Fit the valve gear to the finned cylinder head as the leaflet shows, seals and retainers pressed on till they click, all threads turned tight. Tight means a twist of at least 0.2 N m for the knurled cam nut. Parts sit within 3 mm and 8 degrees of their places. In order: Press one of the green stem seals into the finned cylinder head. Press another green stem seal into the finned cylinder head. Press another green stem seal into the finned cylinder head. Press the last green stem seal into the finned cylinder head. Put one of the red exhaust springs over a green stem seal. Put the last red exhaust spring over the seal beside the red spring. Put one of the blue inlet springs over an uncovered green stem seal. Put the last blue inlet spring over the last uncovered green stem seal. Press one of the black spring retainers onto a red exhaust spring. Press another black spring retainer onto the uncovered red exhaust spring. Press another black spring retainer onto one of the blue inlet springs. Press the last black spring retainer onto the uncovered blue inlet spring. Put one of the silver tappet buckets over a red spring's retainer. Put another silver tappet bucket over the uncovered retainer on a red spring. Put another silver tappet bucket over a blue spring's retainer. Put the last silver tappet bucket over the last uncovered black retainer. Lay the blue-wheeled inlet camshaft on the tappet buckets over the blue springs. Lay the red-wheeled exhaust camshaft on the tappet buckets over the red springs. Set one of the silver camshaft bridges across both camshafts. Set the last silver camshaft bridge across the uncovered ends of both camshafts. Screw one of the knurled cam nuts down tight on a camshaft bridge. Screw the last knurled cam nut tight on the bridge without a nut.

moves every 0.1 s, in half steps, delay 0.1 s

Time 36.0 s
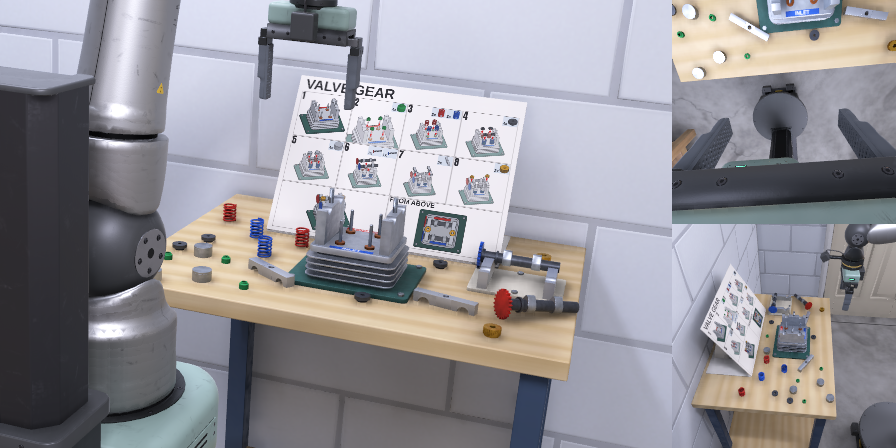C517 R490559583500600500596500472110e451487502

hold
R494510504500512500500
R487524512500530500500
R477548521500550500500
R471576527500568500460
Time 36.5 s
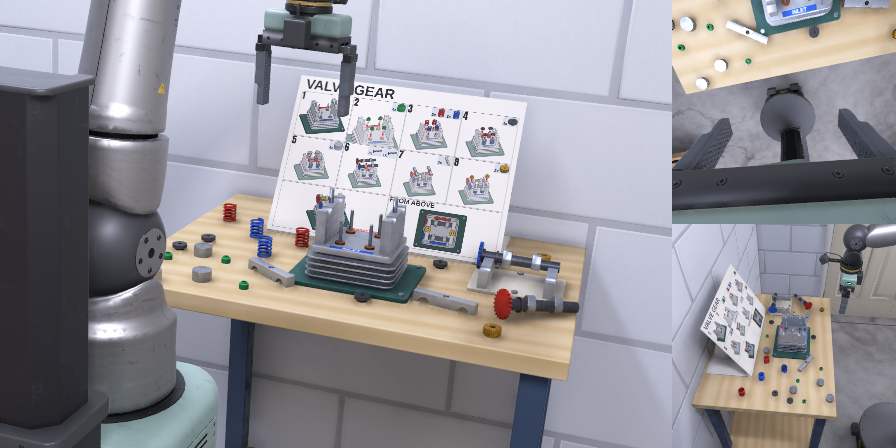C517 R488563585500600500590500457110e451487503

R468594529500574500460
R468598529500574500460
R469598527500574500460
R471596527502572501500
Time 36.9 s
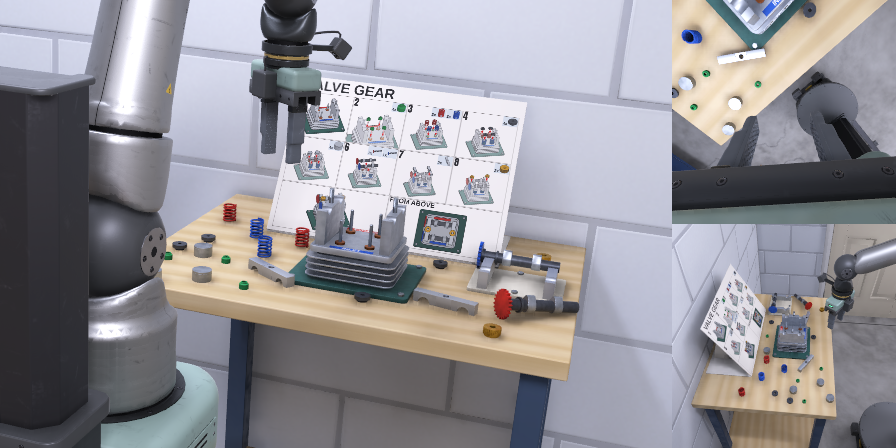C517 R481583591500600499554499416038e453489511

R471596527502570501500
R471598527500568500500
R471600526500564500500
R475600523501560498500
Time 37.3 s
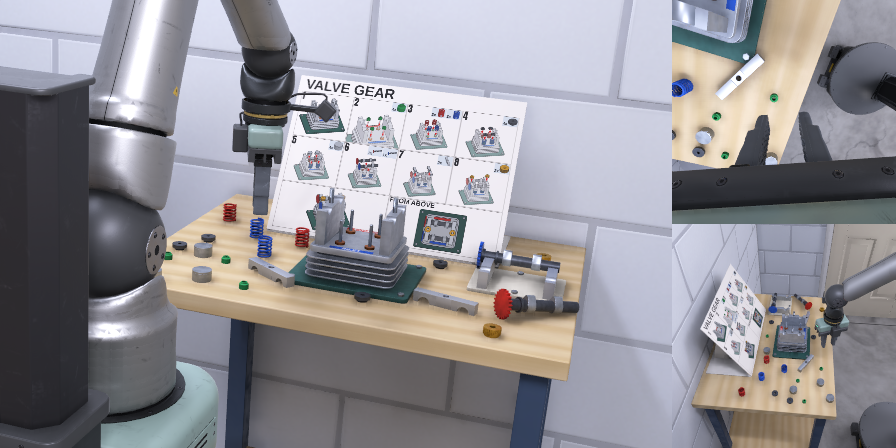C517 R474605597500600499504499400030e454494524

R481586516503548499500
R487566512502530501500
R494540504500516500500
R497516503
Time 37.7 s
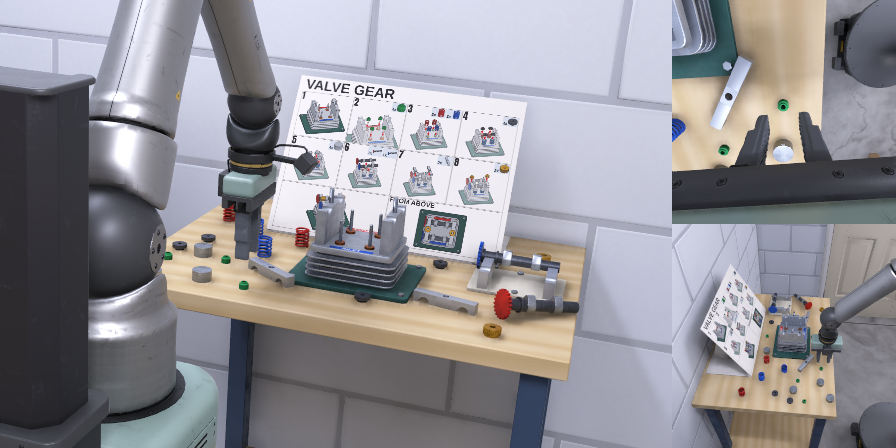C517 R471622600500600500473500404030e453500537

hold
hold
R500502500
R500518500
R501536498
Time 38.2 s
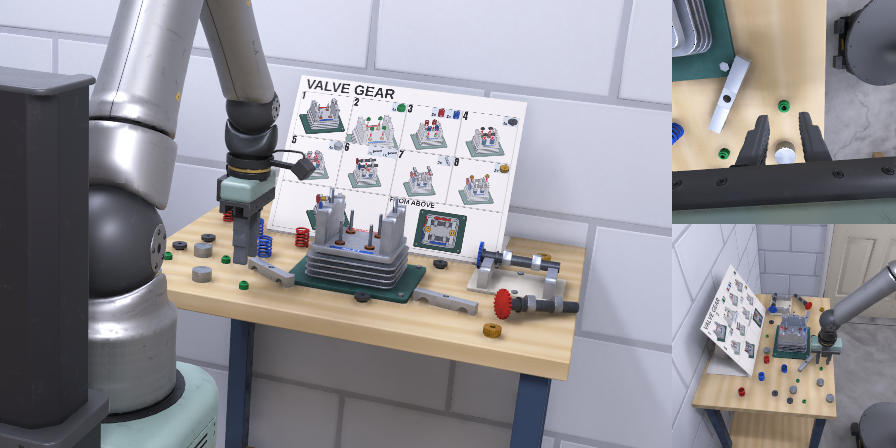C517 R470623600500600500472500404030e452501539

R503544499
R502542501
R499530502502500501500
R500518500
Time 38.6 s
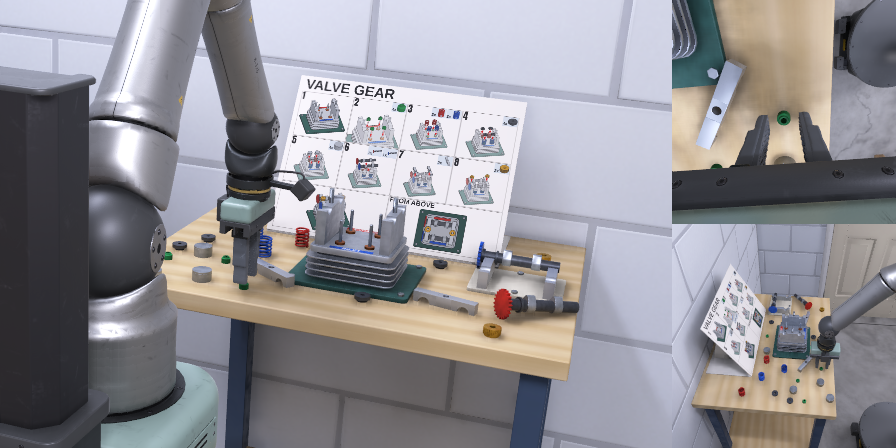C517 R471632600500600500472500404030e453505544

R500508500
hold
hold
R500500500500500500470
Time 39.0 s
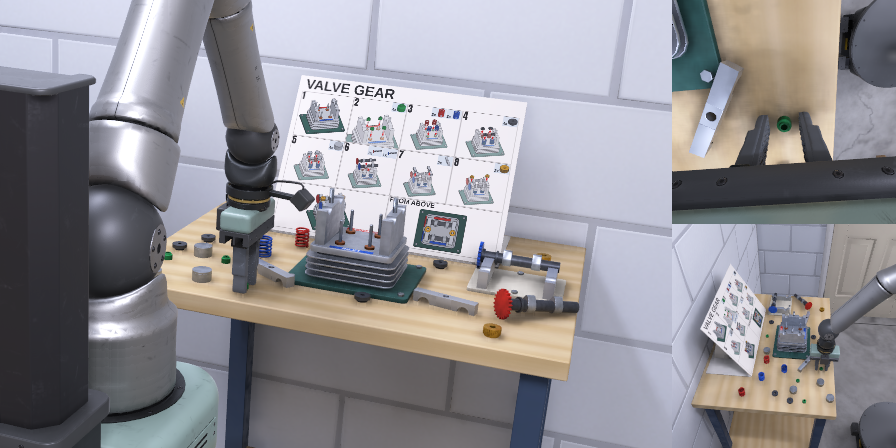C517 R470635600500600500472500404030e454506545

hold
hold
hold
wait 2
R501476498
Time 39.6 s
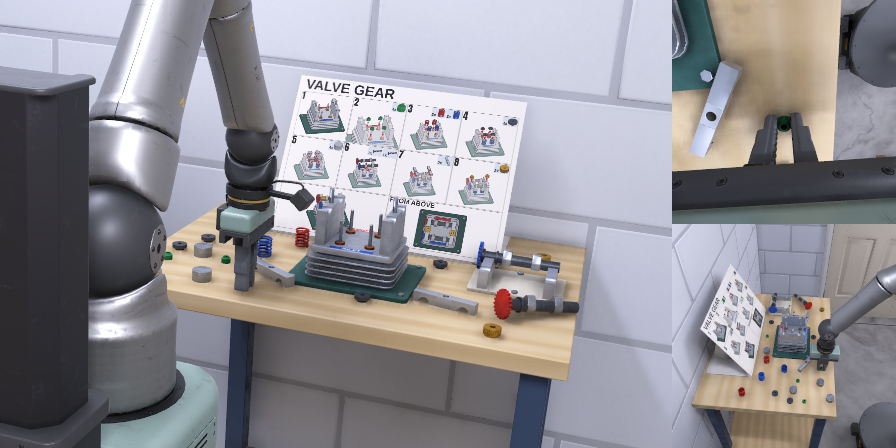C517 R470635600500600500472500404014e454506545

R504448500
R518424504
R533414510
R553416513
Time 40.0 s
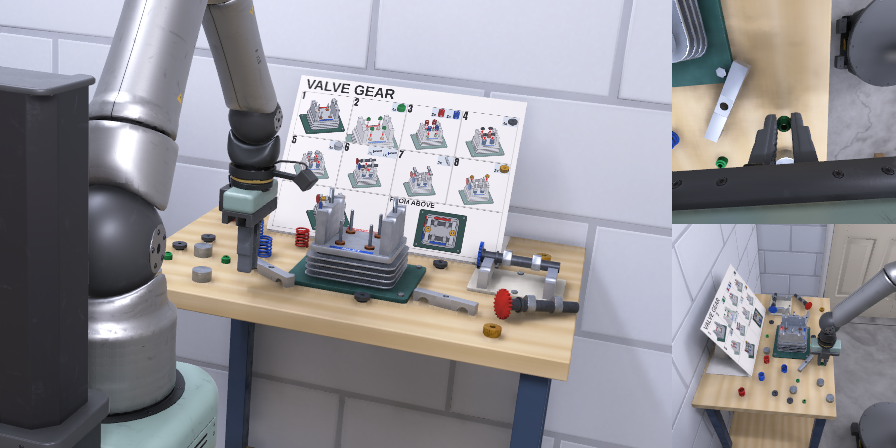C517 R472625601500600501472501404014e453502539

R568426517
R580442521
R585454523
R591466525
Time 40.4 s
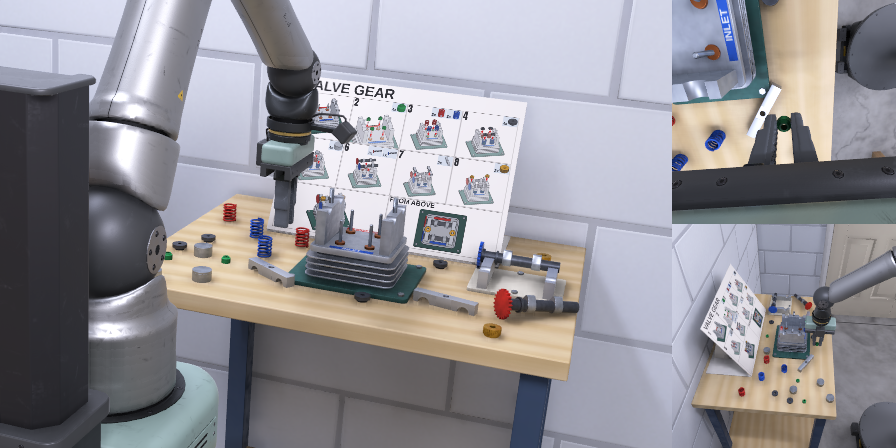C517 R486608604500600500472500404014e457499535

R595476525
R597490525
R593502524
R570518519
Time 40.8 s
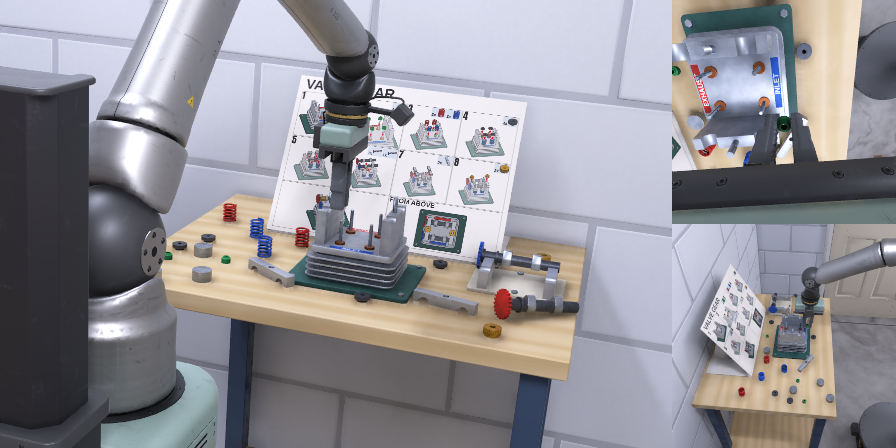C517 R507602610500600500472500404014e466505539

R541526511
R517520506
R506506502
hold
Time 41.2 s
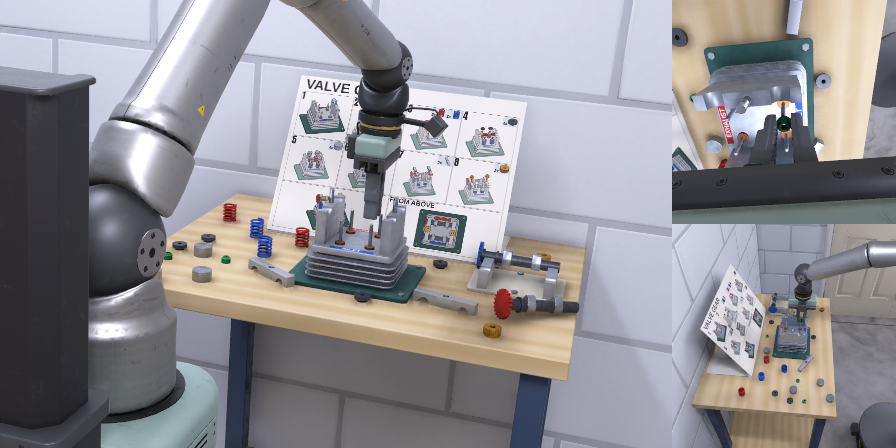C517 R518607613500600500472500404014e472510544

hold
R500508500
R500516500
R500520500
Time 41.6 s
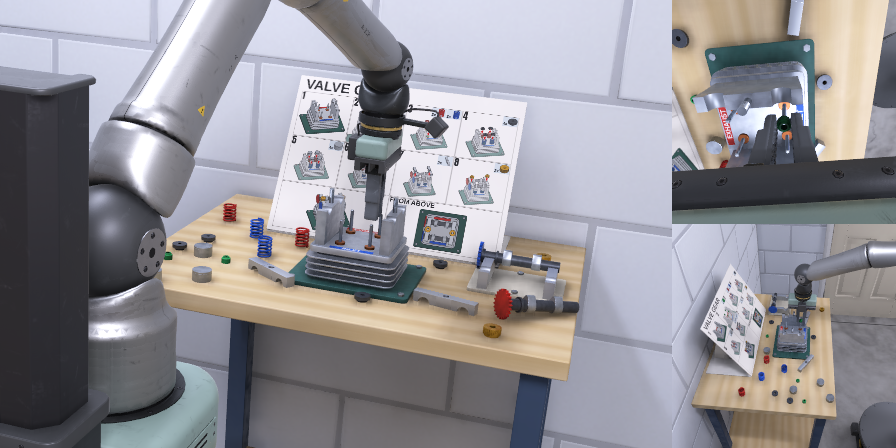C517 R518607613500600500472500404014e472510544

R500518500
R500522500
R500528500
R500532500
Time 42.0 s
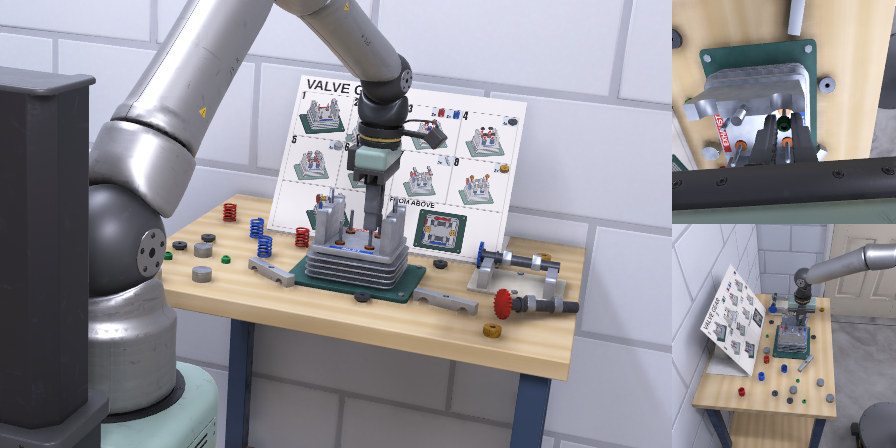C517 R518612613500600500472500404014e473512546

R500530500
R500524500
R500520500e510506502
R500520500
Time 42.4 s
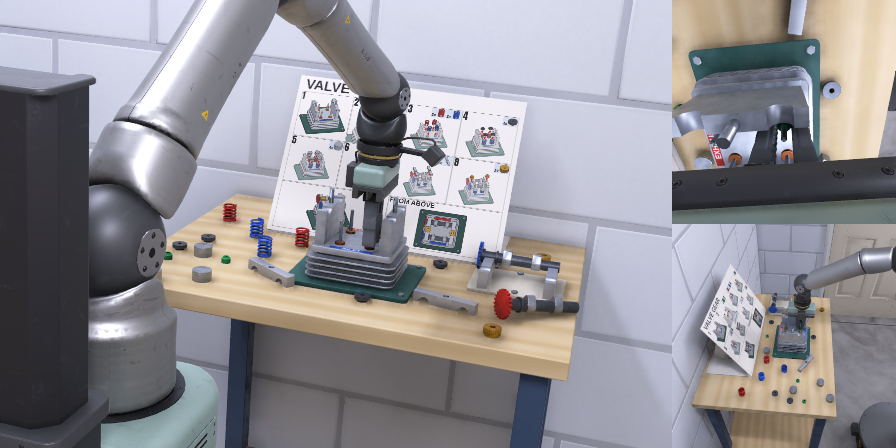C517 R518618613500600500472500404014e474514548

R500526500
hold
hold
R499526497
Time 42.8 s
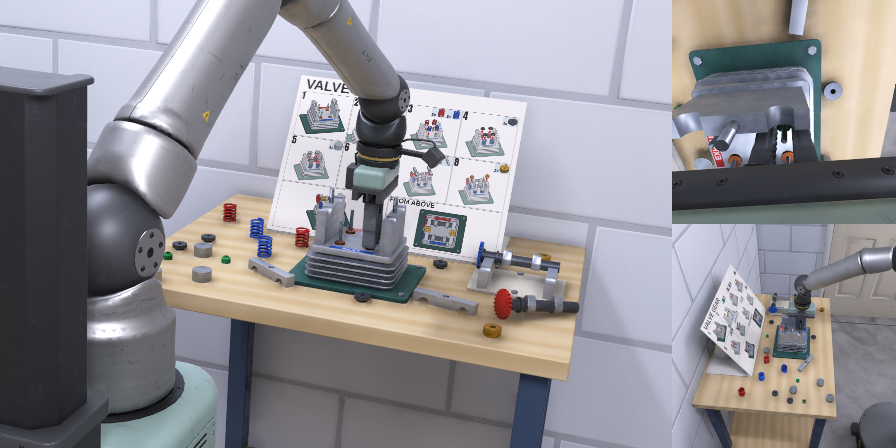C517 R518618613500600501472501404014e475514547

hold
R499522497
R498510499
R498500499
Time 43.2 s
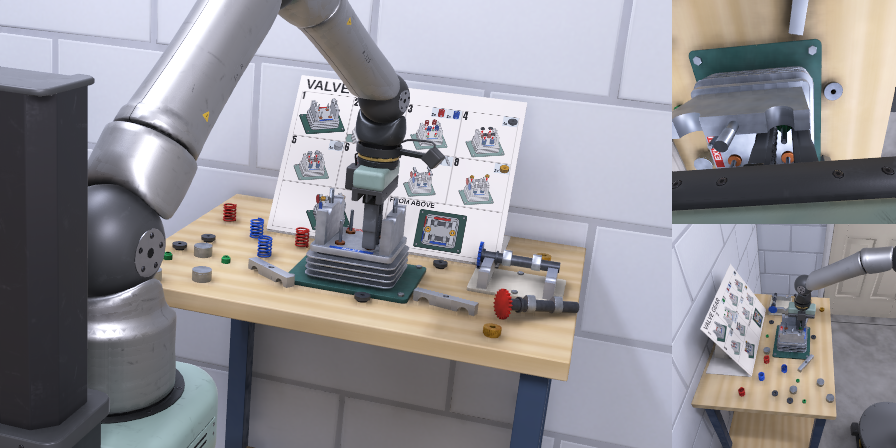C517 R518618613500600501472501404014e475514547

R500496500
R500496500
hold
hold
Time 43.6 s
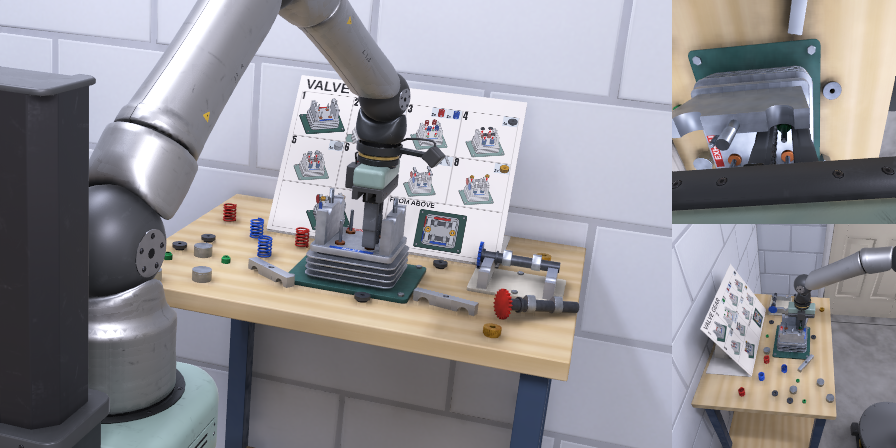C517 R518618613500600500472500404014e474514547

hold
R500500500500500500510
hold
hold
hold
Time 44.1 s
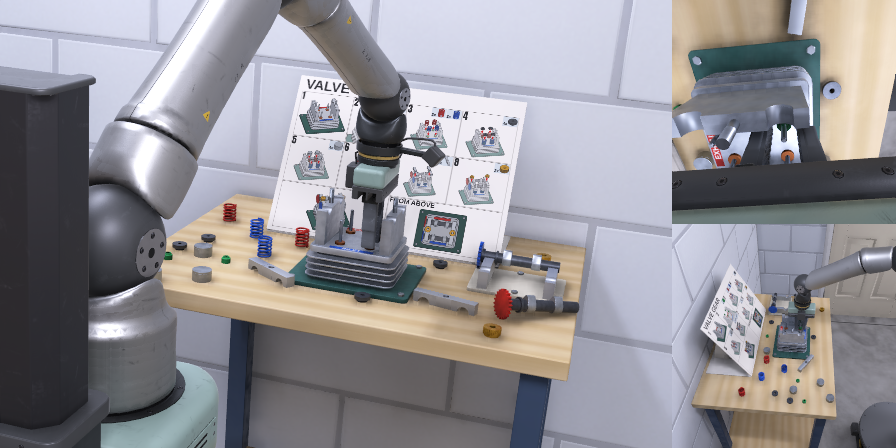C517 R518618613500600500472500404024e474514547

R500494500
R498486499
R498482499
R500488500
R500494500
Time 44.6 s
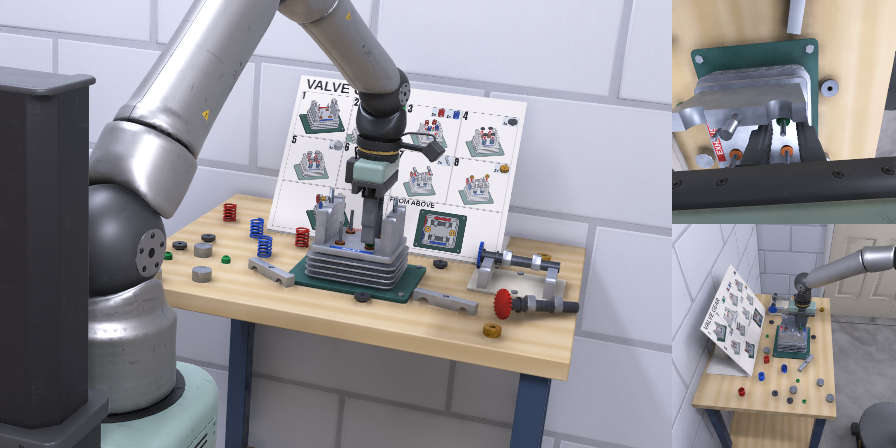C517 R517615612500600500472500404024e474513546

hold
R500500500
R500500500500500500485
hold
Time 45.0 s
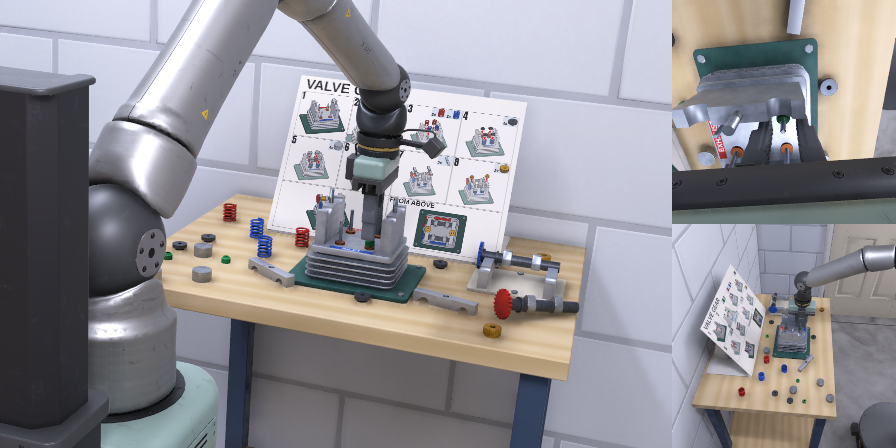C517 R517614613500600500472500404024e474513546

R500500500
hold
R500504500
R500512500
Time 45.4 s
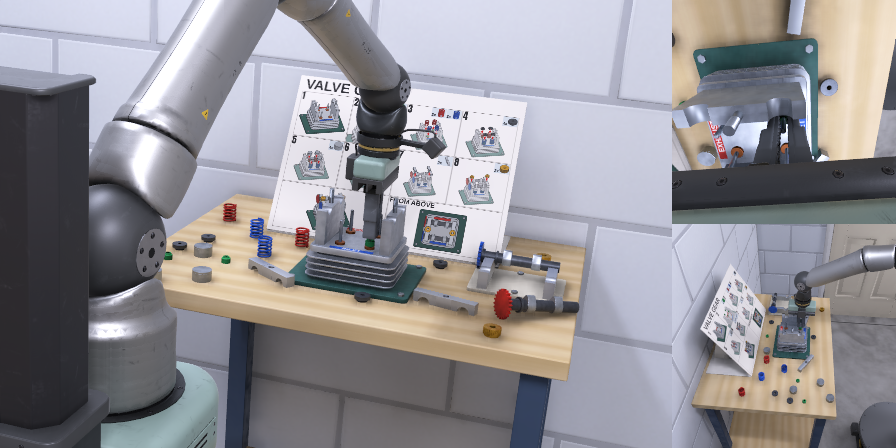C517 R517614613500600500472500404007e474513546

R500522500
R500522500
R500530500
R500534500
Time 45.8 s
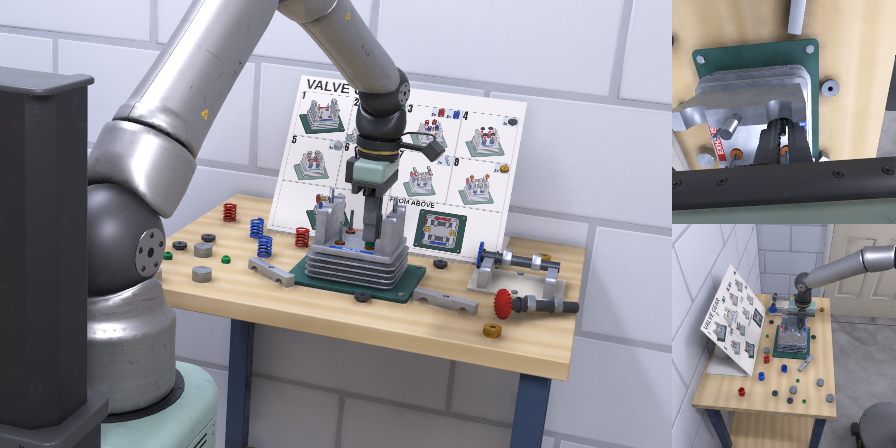C517 R518616613500600501472501404007e474513546

R500536500
R500536500
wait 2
R500516500
R500500500497500501517
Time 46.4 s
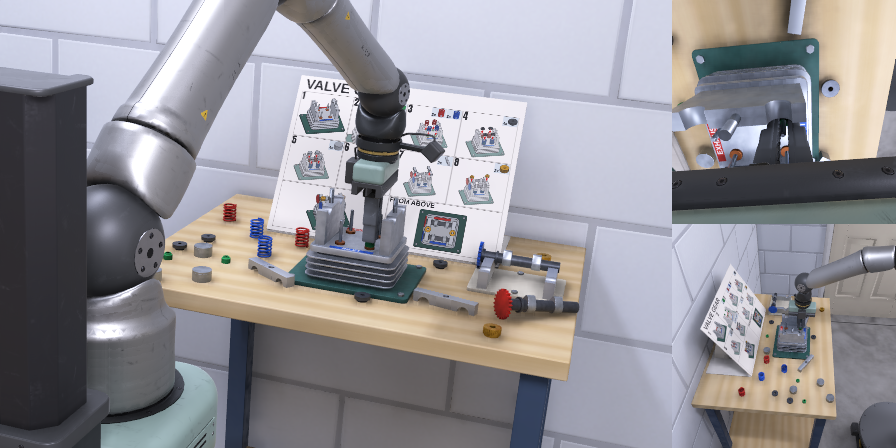C517 R517616613500600501472501404008e474513547

R500496500
R500496500
hold
R500500500
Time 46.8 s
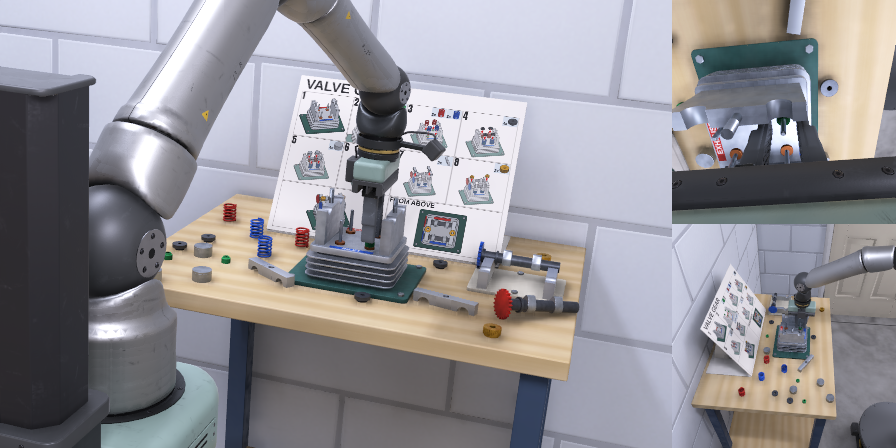C517 R517615613500600500472500404025e474513546

R500508500
R500516500
R500514500
hold
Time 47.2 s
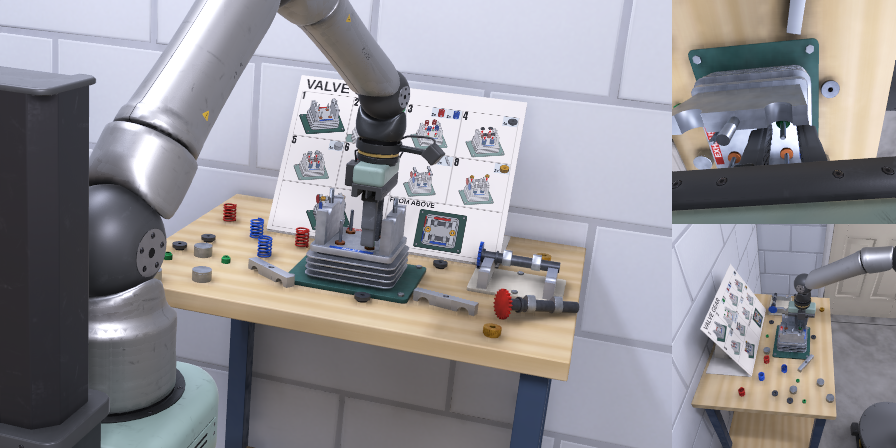C517 R517617612500600500472500404025e474514547

R500502500
R500502500500500500476
hold
hold
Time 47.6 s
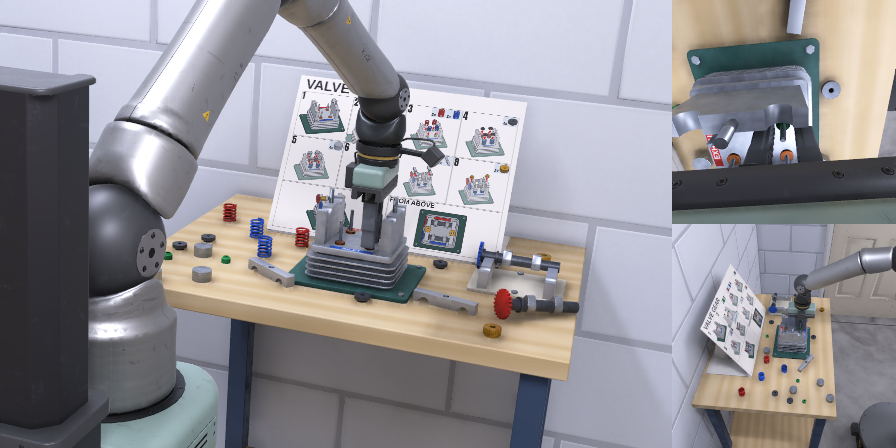C517 R517618613500600500472500404014e474514547

hold
hold
hold
R500498500
hold
hold
R500496500
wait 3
R500496500500500500511
hold
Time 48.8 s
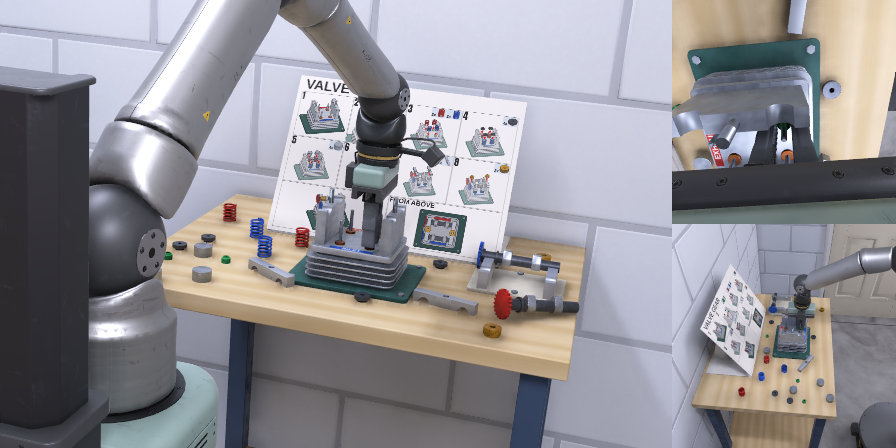C517 R517618613500600500472500404014e474514547

hold
hold
R500488500
R500462500
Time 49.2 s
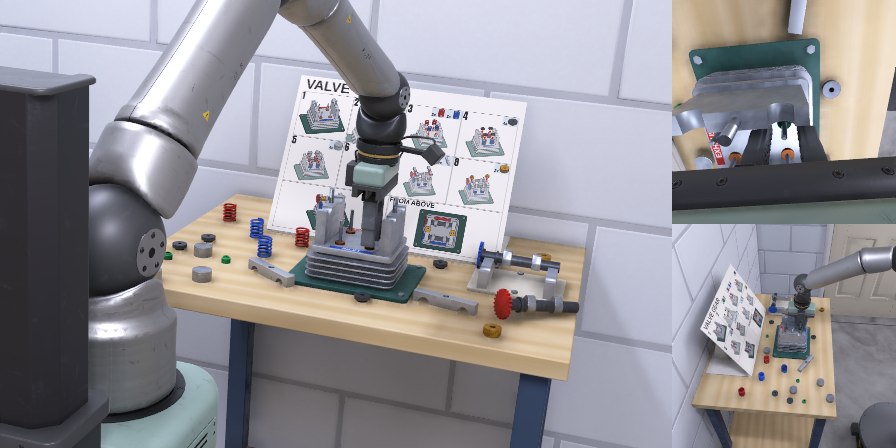C517 R517617613500600500472500404025e474514547

R502434507500494500500
R503412516500486500500
R508414535500470500500
R516432559500450500500
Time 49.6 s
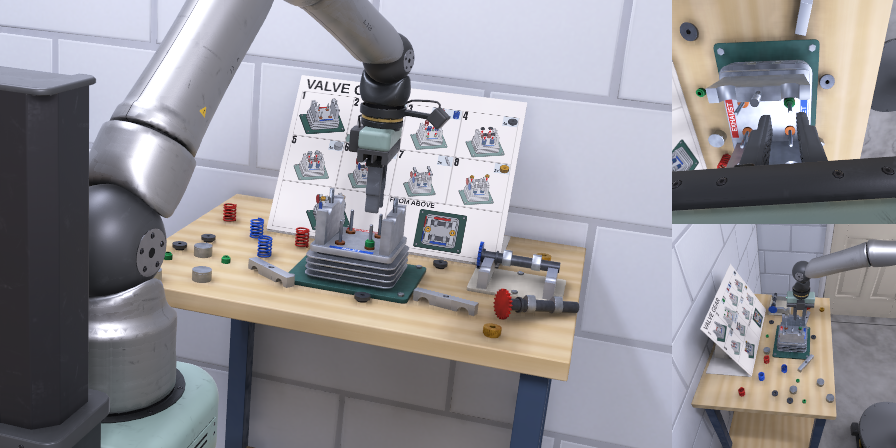C517 R518601615500600500480500402025e473511544

R524470579500434500505
R527514589500426500500
R526548586500428500500
R522570579500434500500
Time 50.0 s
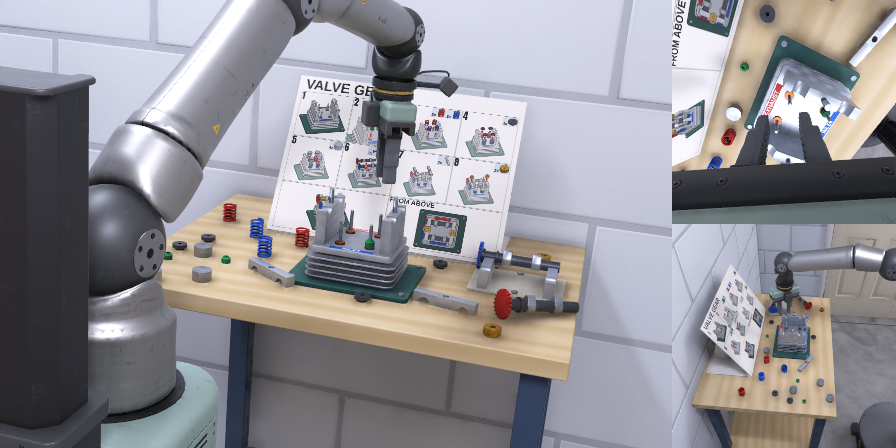C517 R523597633500600500530500404030e479522552

R518580566500444500500
R515588557500452500500
R510584542502466501500
R506568524503482499500
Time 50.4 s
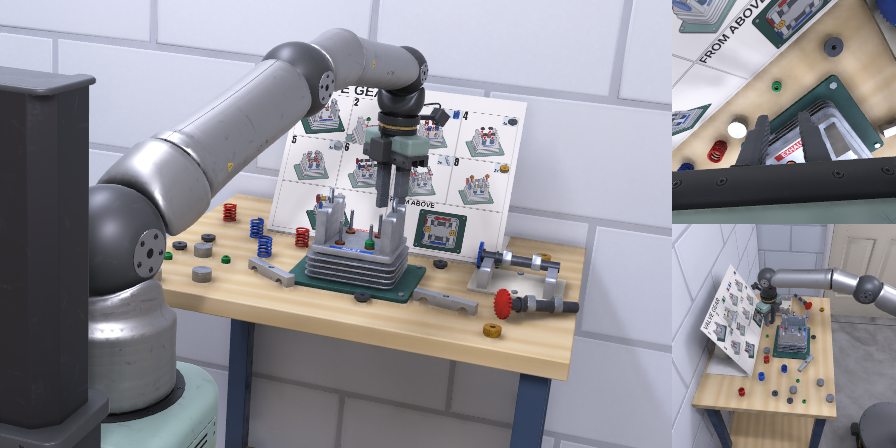C517 R527615646499600499565500424030e486549565

R505542510501492498500
R502518505
hold
hold
